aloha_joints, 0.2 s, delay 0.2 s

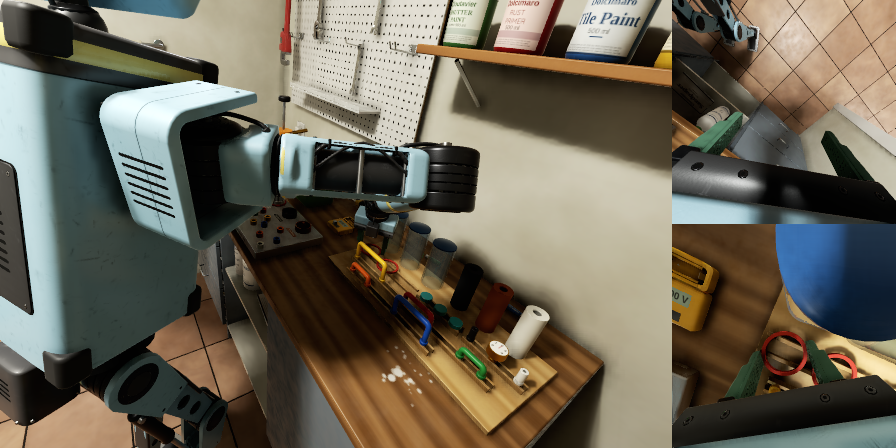R joints 107 65 -120 102 -102 54 38, 467 -394 38, 21 2 -98, 7 -100 0, 60. L joints -12 69 42 134 87 -115 32, 254 447 200, 0 -1 -100, 0 100 -1, 110. Torso joints 498. Base. Camera -287 -562 538, 81 31 -50, 42 -90 12
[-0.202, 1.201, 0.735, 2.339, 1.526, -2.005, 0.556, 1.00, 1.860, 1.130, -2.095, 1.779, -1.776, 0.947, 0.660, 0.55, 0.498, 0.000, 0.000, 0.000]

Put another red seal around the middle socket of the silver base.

[-0.203, 1.201, 0.735, 2.337, 1.525, -2.005, 0.555, 1.00, 1.910, 1.119, -2.055, 1.840, -1.760, 1.035, 0.711, 0.43, 0.498, 0.000, 0.000, 0.000]
